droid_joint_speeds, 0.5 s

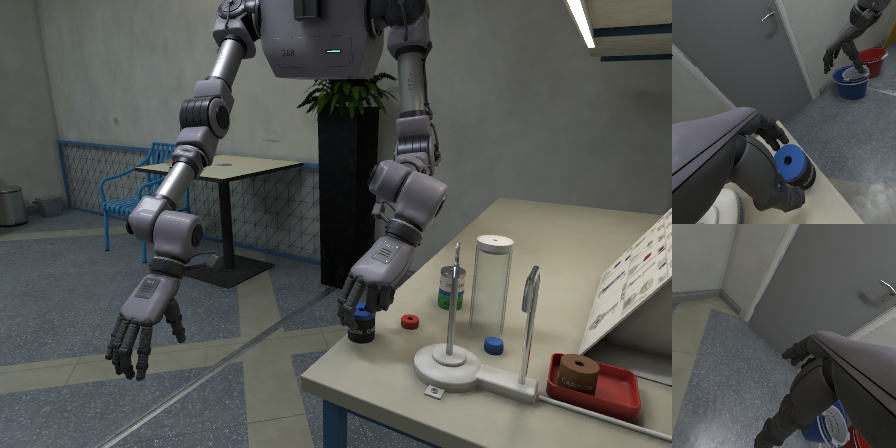R joints 39 -6 19 164 22 -165, 617 -82 786, 0 0 -100, 100 0 0, 96, tips 15 -12 123, 26 105 124, 5 106 125, -16 106 122, -40 102 103. L joints 6 9 88 31 -64 -25, 500 262 870, -5 -12 -99, -92 39 0, 63, tips 15 -8 124, 24 -86 125, 5 -86 125, -11 -40 66, -27 -37 59. Torso joints 601. Base. Camera 1162 443 1226, -91 -32 -28, -33 94 0

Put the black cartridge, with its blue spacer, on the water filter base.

[-0.01, 0.00, 0.01, 0.00, 0.01, -0.01, 0.00, 0.000, 0.000, 0.000, 0.000, 0.000, 0.000, 0.000, 0.000, 0.000, 0.000, 0.000, 0.000, 0.000, 0.000, 0.000, -0.15, 0.04, 0.00, 0.05, 0.38, 0.87, 0.34, 0.000, 0.000, 0.000, 0.000, 0.000, 0.000, 0.000, 0.000, 0.000, 0.000, 0.000, 0.000, 0.000, 0.000, 0.000, 0.000, 0.000, 0.000, 0.000]
